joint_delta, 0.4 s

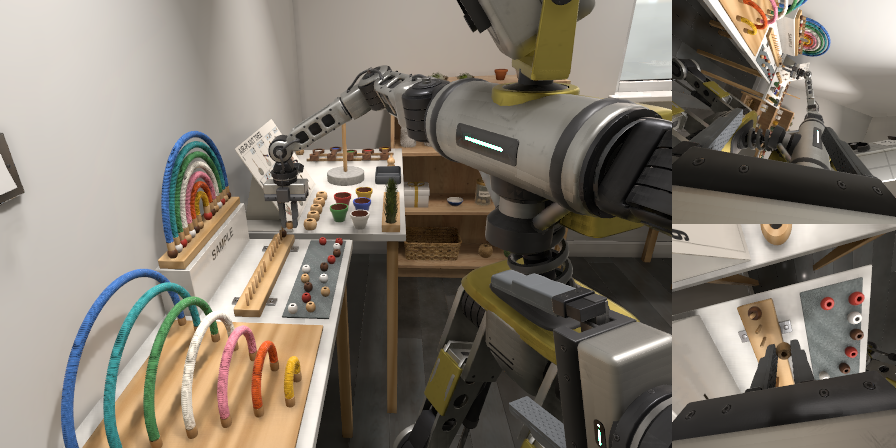R joints 79 103 -110 82 -82 60 -85, 223 -634 88, 0 1 -100, -88 48 0, 19. L joints 118 108 -124 125 -25 76 -172, 248 233 329, -9 -96 -25, 6 -26 96, 110. Torso joints 441. Base. Camera 488 456 587, -31 -85 -42, -93 37 -5

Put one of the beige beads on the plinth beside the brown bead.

R493420475352578490413494 L500501500500500500500500 B500500500
